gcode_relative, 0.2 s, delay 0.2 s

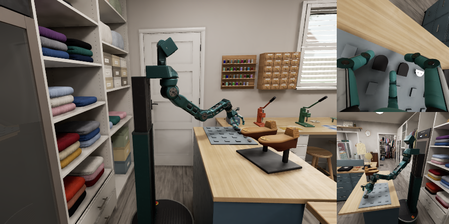R 666 297 989, 53 -19 -83, -12 -98 15, 66, tips 0 -56 152, 34 20 152, -24 14 152. Base. Camera 161 -1211 1433, -7 98 -21, 100 7 -2

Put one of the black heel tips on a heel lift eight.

G91 G1 X-0.7 Y-0.2 Z-8.7 A0.0 B0.0 C0.0 S65.7
